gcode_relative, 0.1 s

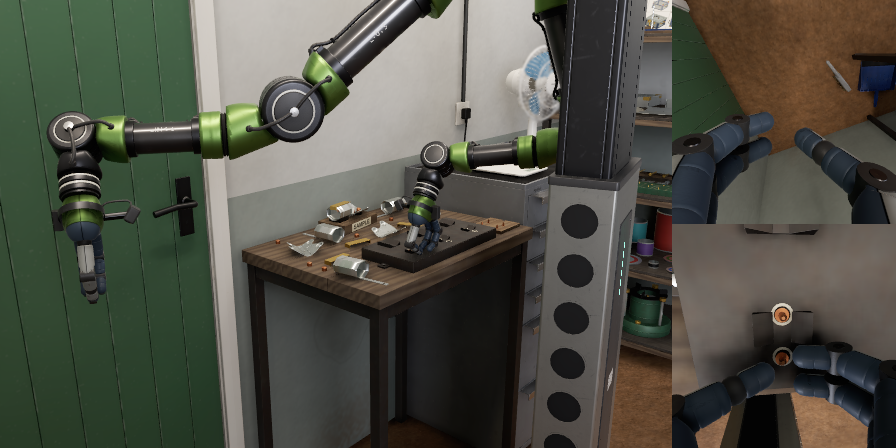R 301 -136 32, 3 -11 -99, -12 -99 10, 13, tips 0 -15 129, 12 15 130, -12 14 130. L 493 679 183, 0 0 -100, -77 64 0, 17, tips 0 17 146, 12 -17 147, -12 -17 147. Base. Camera -346 1274 558, 52 -81 -28, -85 -53 -2

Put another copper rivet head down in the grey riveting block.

T1 G91 G1 X0.0 Y0.0 Z1.0 A0.0 B0.0 C0.0 S15.3
T2 G91 G1 X0.0 Y0.0 Z0.0 A0.0 B0.0 C0.0 S17.4
